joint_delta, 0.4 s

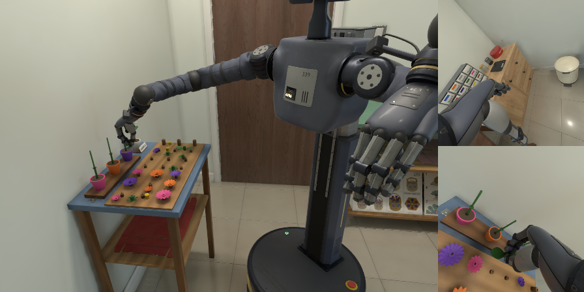R joints 62 56 -63 92 37 -93 75, 586 -429 148, -10 -10 -99, 67 -74 1, 3, tips 15 39 124, 24 57 125, 6 57 125, -10 42 56, -22 42 51. L joints 17 74 23 117 78 -99 21, 423 440 360, 0 0 -100, -100 0 0, 96, tips 15 12 123, 21 -106 124, 4 -106 125, -13 -107 122, -28 -104 102. Torso joints 673. Base. Camera 803 624 588, -46 -78 -43, -85 53 -5

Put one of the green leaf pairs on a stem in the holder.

R611307506257441397614497t500510497i499495499m500495498r500500500l501500501 L500500501500500499500500 B500500500
